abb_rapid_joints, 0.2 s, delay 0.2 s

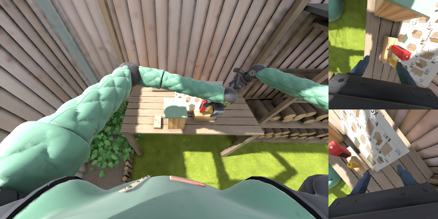R joints 59 71 -71 97 83 -55 -41, 803 -517 1064, 36 25 -90, 86 -45 22, 75. L joints 78 -4 -100 97 58 -85 12, 596 -331 1041, 31 -2 -95, 95 -5 31, 75. Torso joints 890. Base. Head 0 52. Camera 140 -10 1642, 61 0 -79, 0 -100 -1
T_ROB_R: MoveAbsJ [59.4,70.9,-70.9,97.4,83.1,-55.5,-40.9], vmax, fine, tool0;
T_ROB_R: g_MoveTo 75.2;
T_ROB_L: MoveAbsJ [78.1,-3.8,-100.4,96.9,58.5,-85.1,11.6], vmax, fine, tool0;
T_ROB_L: g_MoveTo 74.9;
Set_torso [890.5];
Set_base [0.0,0.0,0.0];
Set_head [0.0,51.9];

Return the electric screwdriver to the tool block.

Stop;
